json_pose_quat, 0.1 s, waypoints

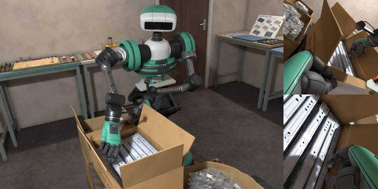R 645 -561 903, -21 -36 -91, 97 -16 -16, 2, tips 16 45 122, 21 81 127, 6 44 74, -10 41 66, -22 39 60. L 446 -361 923, 15 -97 -21, -98 -18 11, 0, tips 15 -43 124, 17 -52 126, 7 -45 63, -10 -43 56, -22 -42 51. Base. Camera 1391 -742 1483, -83 38 -40, 44 90 -5
{"right": {"position": [0.645, -0.561, 0.903], "rotation": [0.068, 0.735, 0.644, -0.202], "gripper": 0.002, "thumb": [0.016, 0.045, 0.122], "index": [0.021, 0.081, 0.127], "middle": [0.006, 0.044, 0.074], "ring": [-0.010, 0.041, 0.066], "little": [-0.022, 0.039, 0.060]}, "left": {"position": [0.446, -0.361, 0.923], "rotation": [0.436, 0.619, -0.471, 0.453], "gripper": 0.000, "thumb": [0.015, -0.043, 0.124], "index": [0.017, -0.052, 0.126], "middle": [0.007, -0.045, 0.063], "ring": [-0.010, -0.043, 0.056], "little": [-0.022, -0.042, 0.051]}, "base": [0.000, 0.000, 0.000]}

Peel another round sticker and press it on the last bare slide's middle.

{"right": {"position": [0.646, -0.561, 0.902], "gripper": 0.001, "thumb": [0.016, 0.044, 0.123], "index": [0.021, 0.078, 0.127], "little": [-0.021, 0.039, 0.059]}, "left": {"rotation": [0.433, 0.622, -0.467, 0.455], "gripper": 0.001, "thumb": [0.019, -0.067, 0.112], "index": [0.022, -0.026, 0.112], "ring": [-0.011, -0.042, 0.056], "little": [-0.021, -0.041, 0.052]}}
